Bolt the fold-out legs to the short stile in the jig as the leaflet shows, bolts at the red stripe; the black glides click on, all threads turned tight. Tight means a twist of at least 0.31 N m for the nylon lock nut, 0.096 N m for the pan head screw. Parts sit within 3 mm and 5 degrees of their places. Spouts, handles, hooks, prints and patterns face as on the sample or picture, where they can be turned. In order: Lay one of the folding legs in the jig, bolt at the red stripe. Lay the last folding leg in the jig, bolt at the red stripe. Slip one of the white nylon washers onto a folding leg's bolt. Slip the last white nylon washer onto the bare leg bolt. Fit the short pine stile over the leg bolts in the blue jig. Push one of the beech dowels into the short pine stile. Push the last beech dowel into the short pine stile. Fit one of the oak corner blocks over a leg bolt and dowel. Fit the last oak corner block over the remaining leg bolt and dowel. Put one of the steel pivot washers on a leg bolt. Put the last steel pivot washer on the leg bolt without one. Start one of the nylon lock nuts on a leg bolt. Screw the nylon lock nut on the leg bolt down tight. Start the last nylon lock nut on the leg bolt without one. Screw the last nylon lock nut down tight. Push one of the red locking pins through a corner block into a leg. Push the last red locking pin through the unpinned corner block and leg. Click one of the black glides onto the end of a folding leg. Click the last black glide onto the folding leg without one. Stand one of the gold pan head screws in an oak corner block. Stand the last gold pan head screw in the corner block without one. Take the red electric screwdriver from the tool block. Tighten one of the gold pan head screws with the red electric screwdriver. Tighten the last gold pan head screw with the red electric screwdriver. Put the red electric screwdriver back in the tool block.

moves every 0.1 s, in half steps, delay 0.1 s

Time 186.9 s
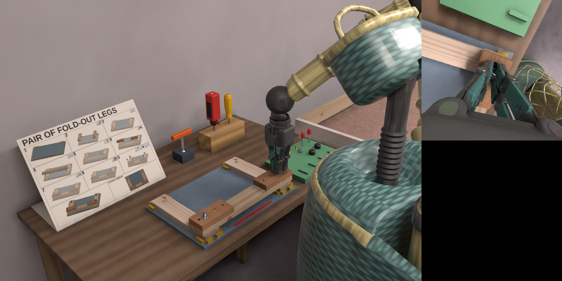C528 R549693573500600500586500449020e650569566

R500500498500388500500
R500500500500390500500
R500500500500392500500
R500500500500392500500
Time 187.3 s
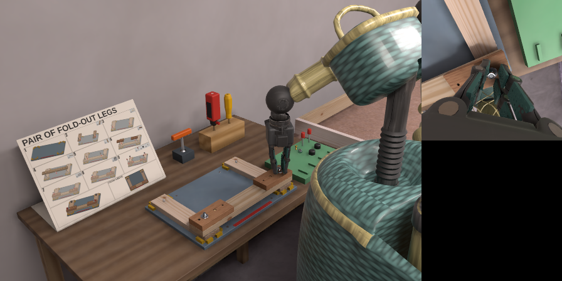C528 R549693573500600500596500528020e656579573

R500500498500392500500
R498502498500392500500
R498500500500392500500
R500500500500394500500
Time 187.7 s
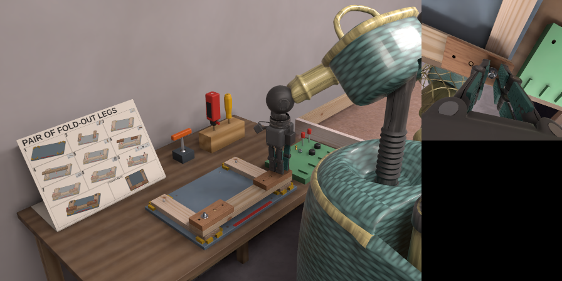C528 R549693572500600501547499588020e660587577

R500500500500394500500
R500500500500394500500
R498500500500392500500
R498500498500392500500
